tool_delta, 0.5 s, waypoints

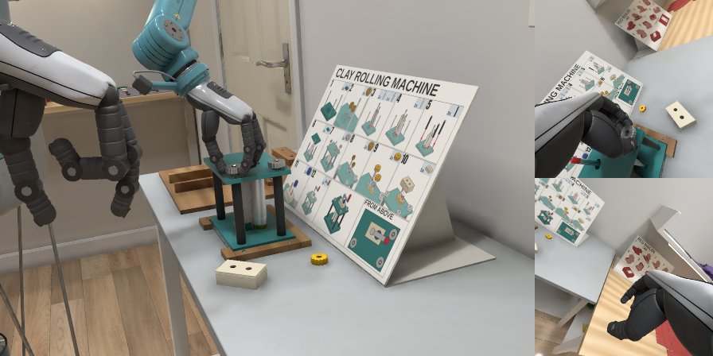R -147 130 397, 0 100 0, 100 0 7, 24, tips 15 19 125, 15 74 125, 6 43 74. L -72 243 874, 0 100 0, -98 0 22, 19, tips 16 -29 124, 24 -64 126, 6 -63 125. Base. Camera 393, -2 29 96, 100 8 0

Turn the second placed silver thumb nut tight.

R500500500500500500501t500500500m500501500 L499500500500500586485t501482494i498510497m500507497 B500500500
